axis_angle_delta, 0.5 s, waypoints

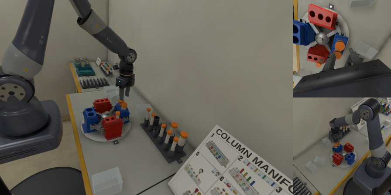R 484 28 965, 0 0 -100, 82 57 0, 45. Base. Camera 195 -583 1363, 50 70 -50, 85 -50 15

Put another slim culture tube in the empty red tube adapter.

position: 10.2 -10.3 -1.7; rotation: 0.02 0.02 1.00 25.2; gripper: 3.3
base: 0.0 0.0 0.0
